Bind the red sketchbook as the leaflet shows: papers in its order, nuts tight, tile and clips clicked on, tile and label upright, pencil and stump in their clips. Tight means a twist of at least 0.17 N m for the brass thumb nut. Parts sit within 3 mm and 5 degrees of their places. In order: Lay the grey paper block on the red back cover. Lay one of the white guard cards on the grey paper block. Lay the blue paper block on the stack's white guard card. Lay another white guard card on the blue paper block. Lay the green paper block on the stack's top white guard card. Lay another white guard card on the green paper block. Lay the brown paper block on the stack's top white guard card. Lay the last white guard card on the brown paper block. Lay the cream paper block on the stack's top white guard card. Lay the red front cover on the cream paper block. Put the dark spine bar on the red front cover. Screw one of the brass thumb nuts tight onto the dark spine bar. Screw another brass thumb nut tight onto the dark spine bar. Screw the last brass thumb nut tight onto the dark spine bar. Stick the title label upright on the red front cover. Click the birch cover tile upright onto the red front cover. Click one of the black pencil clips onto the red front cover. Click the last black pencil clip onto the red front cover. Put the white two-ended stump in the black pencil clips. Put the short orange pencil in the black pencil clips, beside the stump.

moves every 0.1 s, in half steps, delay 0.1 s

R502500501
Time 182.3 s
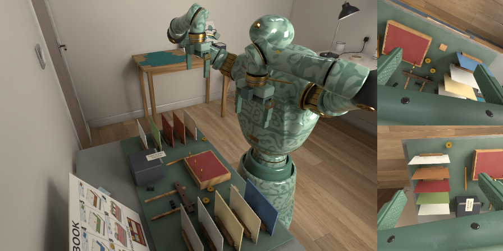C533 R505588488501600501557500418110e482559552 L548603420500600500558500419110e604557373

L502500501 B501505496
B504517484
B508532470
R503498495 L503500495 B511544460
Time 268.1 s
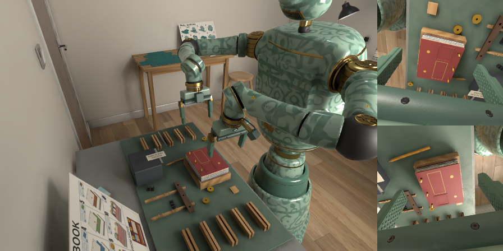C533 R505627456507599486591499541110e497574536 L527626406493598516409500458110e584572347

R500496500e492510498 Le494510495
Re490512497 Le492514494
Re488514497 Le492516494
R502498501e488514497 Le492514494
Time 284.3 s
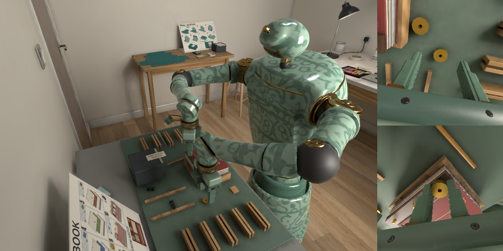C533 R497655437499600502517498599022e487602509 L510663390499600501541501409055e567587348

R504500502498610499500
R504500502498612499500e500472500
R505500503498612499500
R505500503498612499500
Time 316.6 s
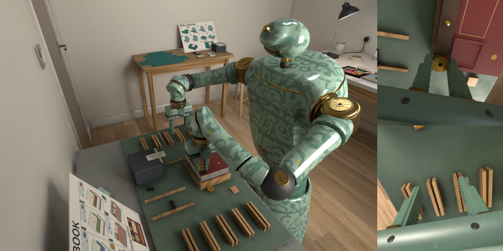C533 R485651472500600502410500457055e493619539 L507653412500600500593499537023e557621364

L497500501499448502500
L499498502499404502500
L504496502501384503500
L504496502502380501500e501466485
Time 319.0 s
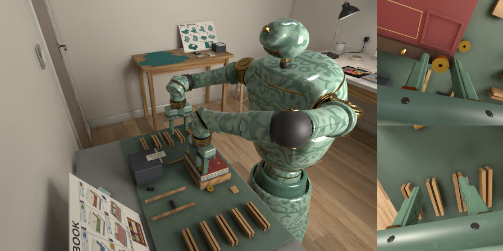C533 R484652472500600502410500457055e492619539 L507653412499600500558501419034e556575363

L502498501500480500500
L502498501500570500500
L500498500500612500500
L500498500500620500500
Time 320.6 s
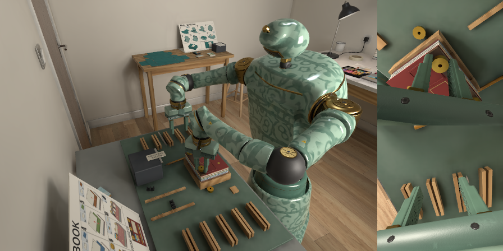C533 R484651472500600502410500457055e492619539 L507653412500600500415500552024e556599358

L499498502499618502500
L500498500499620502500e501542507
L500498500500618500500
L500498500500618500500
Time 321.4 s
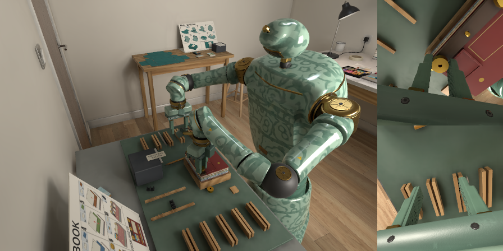C533 R484651472500600502410500457055e493619539 L507653412500600500570500572024e557615361

L498498499499568502500
L498498499499526502500
hold
hold
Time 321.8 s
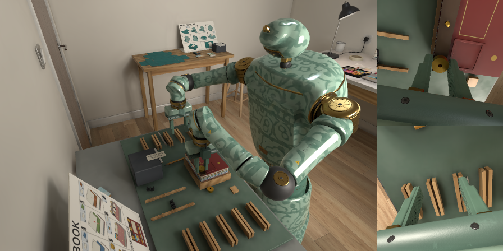C533 R485651472500600502410500457055e493619539 L507653412500600500593500537024e557621364

L498498499499490502510
L500498500499448502500
L503498504500404500500
L504498502502386501500
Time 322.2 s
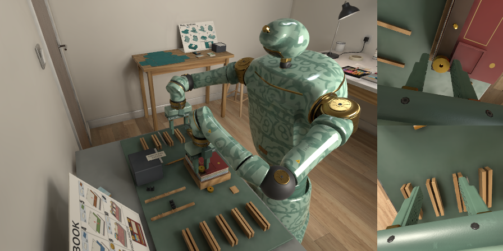C533 R484652472500600502410500457055e493619539 L507653412500600500574501568034e556617362

L502498501502380501500e500466487
L502498501502380501500
L502500501500380500500
L502498501500382500500
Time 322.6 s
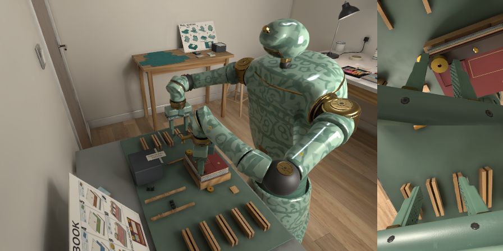C533 R484652472500600502410500457055e492619539 L507653412499600500504500600034e557611360

L502498501502382501500
L502498501502382501500e501468494
L501498498501380498500
L500498500501382498500
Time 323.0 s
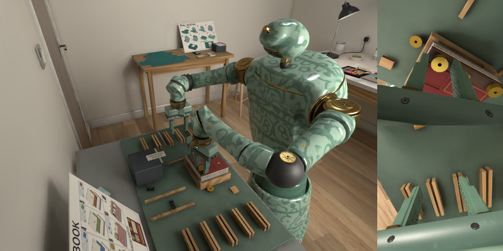C533 R484652472500600502410500457055e492619539 L507653412499600500417500557034e556601358

L502498501500382500500
L504498502500380500500
L502498501502380501500
L500498500502382501500
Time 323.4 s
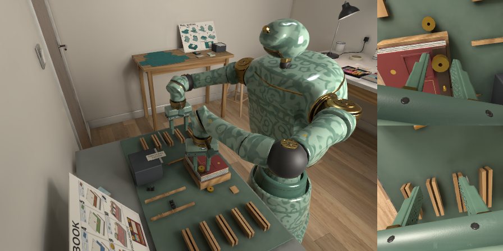C533 R484651472500600502410500457055e492619539 L507653412499600500404499471034e556592358

L502498501500382500500
L502498501501382498500
L502498501500382500500
L500500500500382500500
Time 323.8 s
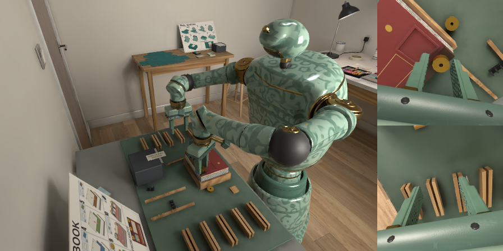C533 R484652472500600502410500457055e492619539 L507653412499600500453500412034e556586359

L502500501502382501500
L502498501502382501500
L503496499500380500500
L500498500500380500500
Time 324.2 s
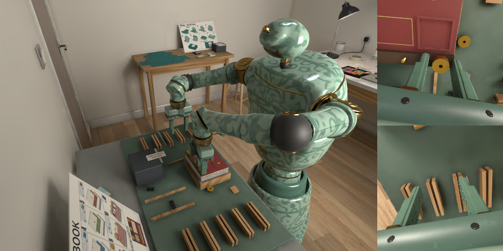C533 R484651472500600502410500457055e492619539 L507653412499600500539500408034e556577362

L500498500500398500466
L502498501500480500500
L502498501500570500500
L502498501500612500500
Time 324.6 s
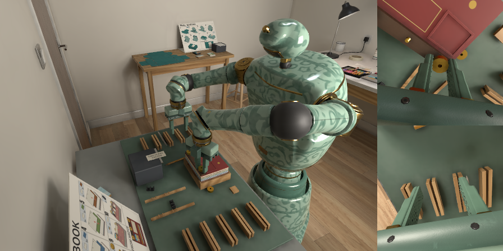C533 R484652472500600502410500457055e492619539 L507653412499600500563500423023e556573364

L500498500500620500500
L500498500500620500500
L500498500500620500500
L500498500500620500500
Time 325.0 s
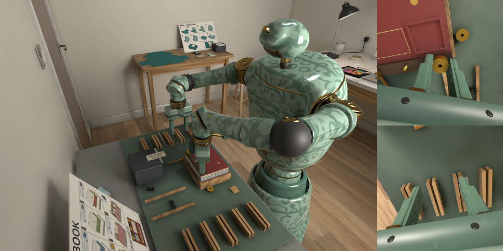C533 R484651472500600502410500457055e492619539 L507653412499600500479500402023e556583360

L502498501500618500500
L502498501500618500500
L502498501500620500500
L499498502500618500500
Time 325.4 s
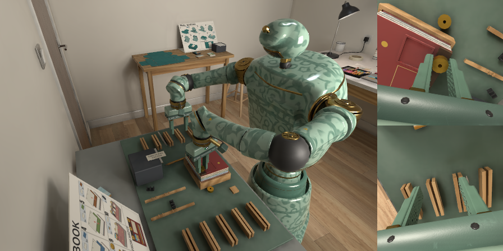C533 R484651472500600502410500457055e492619539 L507653412500600500410500456022e556591358

L499498502500618500500
L502498501499620502500
L502498501499620502500
L502498501500618500500
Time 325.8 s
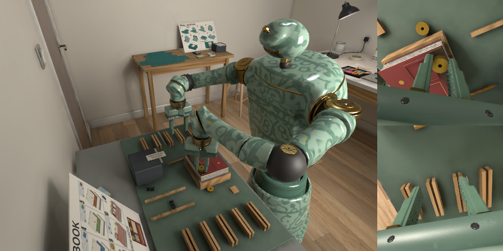C533 R484652472500600502410500457055e492619539 L507653412499600500405499532022e556597358

L501498503500618500500
L501498503499618502500
L502498501499620502500e501544507
L502498501500620500500
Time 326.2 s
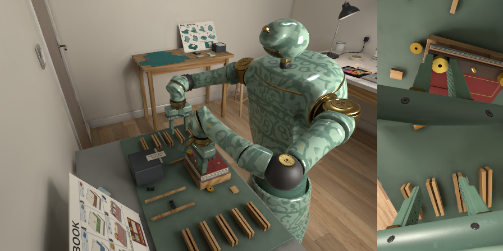C533 R484651472500600502410500457055e492619539 L507653412499600500477500597022e556607359

L500498500500618500500
L500498500500620500500
L502498501498620499500
L502498501499618502500e501540516
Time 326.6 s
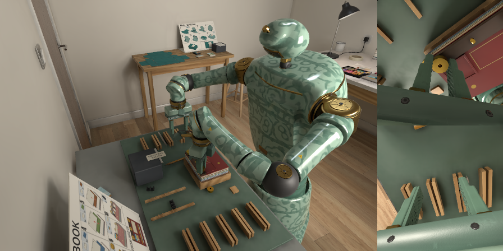C533 R484652472500600502410500457055e492619539 L507653412500600500562500579022e557615361

L500498500499610502500
L500498500500570500500
hold
L500498500499502502500
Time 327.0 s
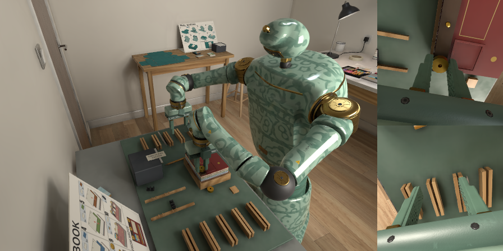C533 R484651472500600502410500457055e493619539 L507653412500600500593500537022e557620363

hold
hold
L500498500499490502512
L500498500500450500500
L502498501500406500500e499472488
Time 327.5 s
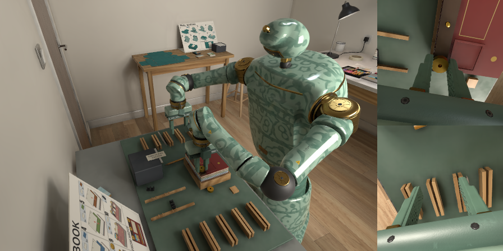C533 R484651472500600502410500457055e493619539 L507653412499600500590500544034e557619363

L502498501500384500500
L502498501500382500500
L501498498500380500500
L502498501502382501500e501466489
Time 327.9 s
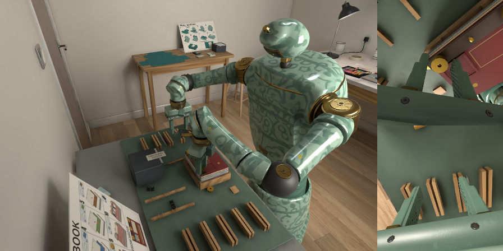C533 R484652472500600502410500457055e493619539 L507653412500600500526500596034e556610360

L502498501502382501500
L502498501500380500500
L502498501500380500500
L502498501500382500500
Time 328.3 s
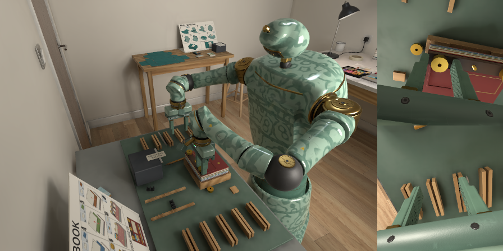C533 R484652472500600502410500457055e493619539 L507653412499600500451500587034e556604359

L502498501502382501500
L500498500502382501500e501470498
L500498500501380498500
L502500501501380498500
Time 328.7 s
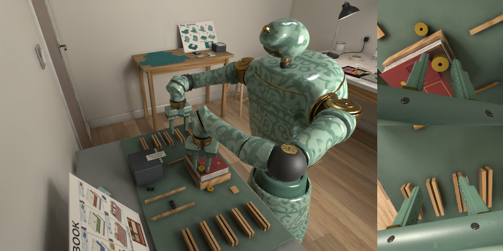C533 R484651472500600502410500457055e493619539 L507653412499600500400499505034e556594358

L502498501500382500500
L502498501500382500500
L502498501502382501500
L503498499502382501500
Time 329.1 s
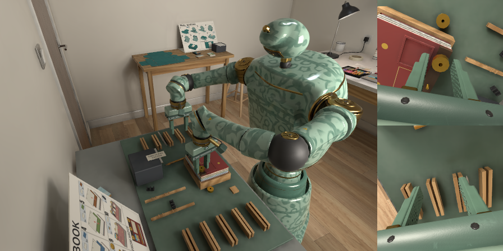C533 R484651472500600502410500457055e493619539 L507653412499600500426499432034e556588359

L503498499500382500500
L502498501500382500500
L501498503500380500500
L502498501502382501500
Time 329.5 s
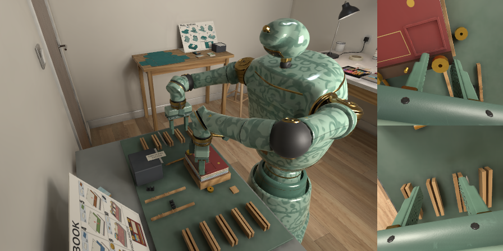C533 R484652472500600502410500457055e493619539 L507653412499600500518500402034e556577362

L500498500502382501500
L502500501501396498466
L500500500500480500500
L502498501500570500500
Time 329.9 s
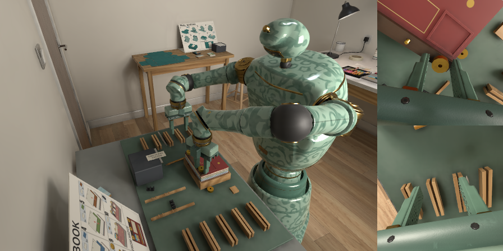C533 R484651472500600502410500457055e493619539 L507653412500600500580500441024e556572365

L502498501500612500500
L500498500500622500500
L500498500500620500500
L500498500500618500500
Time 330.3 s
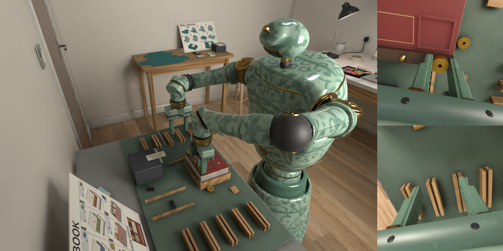C533 R484652472500600502410500457055e493619539 L507653412499600500523500403024e556578362

L500498500500620500500
L499498502500620500500
L499500502500618500500
L502500501500618500500
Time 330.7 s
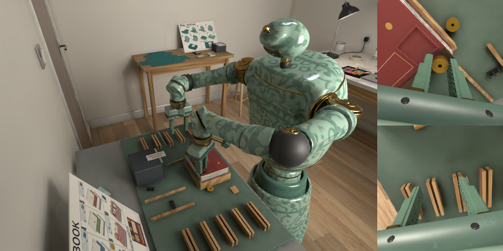C533 R484651472500600502410500457055e493619539 L507653412500600500430500429024e556589359

L502498501500618500500
L502498501500618500500
L502500501500620500500
L501498503500620500500
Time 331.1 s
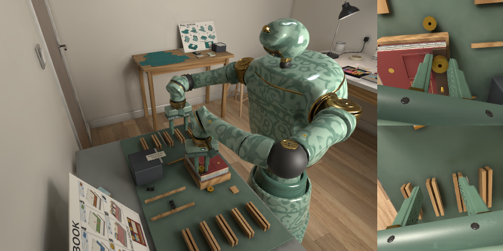C533 R484652472500600502410500457055e493619539 L507653412500600500400500498024e556595358

L501498503500620500500
L502500501500620500500
L502498501500618500500
L502498501499620502500
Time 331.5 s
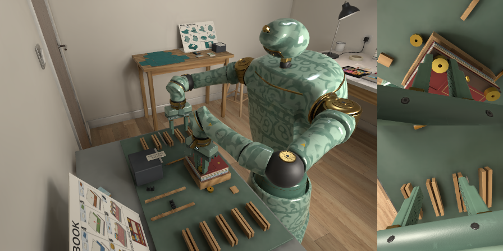C533 R484651472500600502410500457055e493619539 L507653412500600500436500577024e556603358

L502498501499618502500
L500498500500618500500e499542511
L500500500498620499500
L500500500500618500500
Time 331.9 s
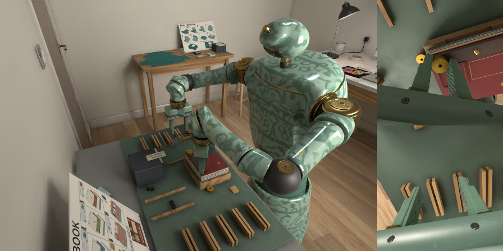C533 R484651472500600502410500457055e493619539 L507653412499600500521500598024e557612360

L502498501500618500500
L500498500499612502500
L500498500499570502500e501526512
hold
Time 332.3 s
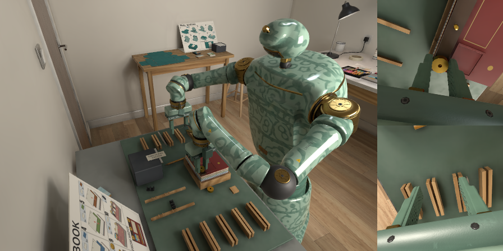C533 R484651472500600502410500457055e492619539 L507654412500600500591500541024e557620363

hold
L500498500500500500500
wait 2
L500498500500492500510
L500498500500450500500
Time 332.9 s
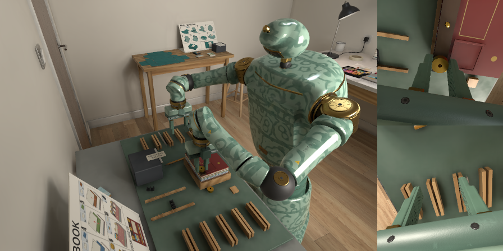C533 R484651472500600502410500457055e493619539 L507654412500600500593500537024e557621363

L500498500500404500500
L502498501500384500500e501466485
L503498499502382501500
L503498499502382501500
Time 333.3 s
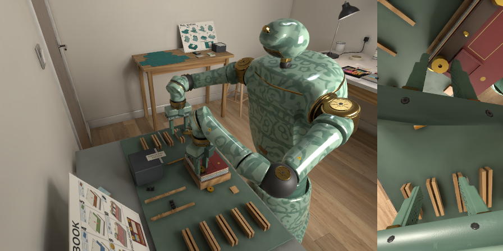C533 R484651472500600502410500457055e493619539 L507653412500600500556500583034e556615361

L502498501500382500500
L502498501500380500500
L502498501500382500500
L502498501502382501500e500470496
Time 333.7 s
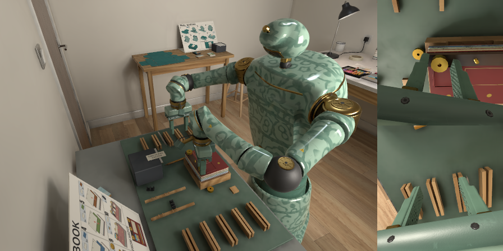C533 R484652472500600502410500457055e493619539 L507653412499600500471500596034e556606359

L500498500502382501500
L502500501500380500500
L502498501501382498500
L502498501502382501500
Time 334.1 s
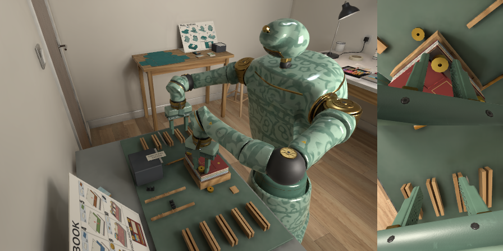C533 R484652472500600502410500457055e493619539 L507654412499600500404499526034e556596358

L502498501502382501500
L502498501500380500500
L502498501501382498500
L502498501501382498500
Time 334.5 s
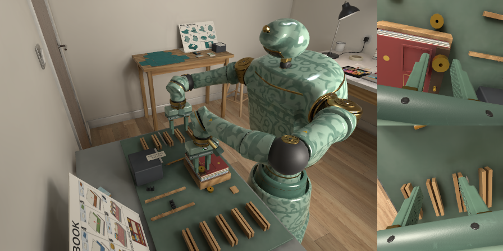C533 R484651472500600502410500457055e493619539 L507653412499600500419499441034e556588359

L500498500500382500500
L500498500500380500500
L502498501502380501500
L502498501502380501500
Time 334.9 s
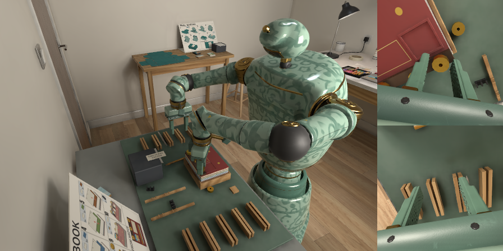C533 R484652472500600502410500457055e493619539 L507653412500600500496500400034e556579361

L502500501500382500500
L502500501500382500500
L502498501500398500466
L503498499500482500500
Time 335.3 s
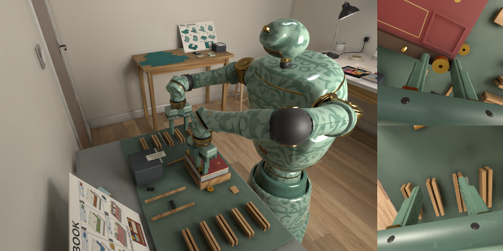C533 R484652472500600502410500457055e493619539 L507654412499600500574500433034e556571365

L500498500500570500500
L500498500500612500500
L500498500500620500500
L500498500500620500500
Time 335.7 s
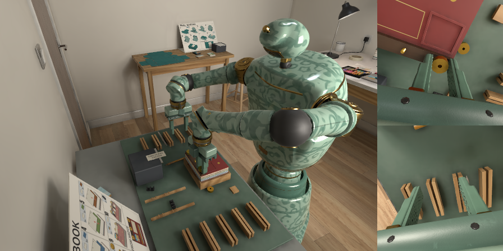C533 R484651472500600502410500457055e493619539 L507654412500600500534500406024e556578362

L500498500500620500500
L500498500500620500500
L499498502500620500500
L499498502500620500500
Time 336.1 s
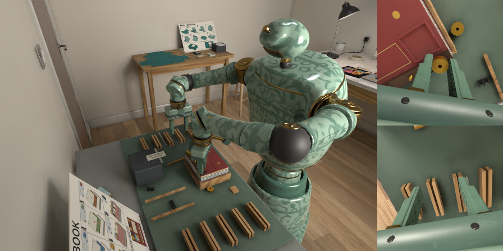C533 R484651472500600502410500457055e493619539 L507654412500600500458500409024e556585360

L499498502500618500500
L501498503500618500500
L501498503502620501500
L501500503502620501500
